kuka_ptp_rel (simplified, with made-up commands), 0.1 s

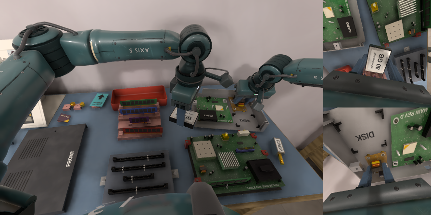R joints 105 31 -124 80 -89 49 44, 622 -188 41, 40 5 -91, -13 99 0, 29. L joints 95 20 -89 98 -85 92 -24, 425 24 112, 0 -1 -100, -97 23 0, 55. Torso joints 404. Base. Camera 109 19 436, 70 17 -69, 23 -97 0

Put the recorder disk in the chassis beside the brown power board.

R: PTP_REL {A1 0.11, A2 0.04, A3 0.04, A4 0.06, A5 0.05, A6 0.11, A7 -0.02}
R: GRIP(19.0)
L: GRIP(45.4)
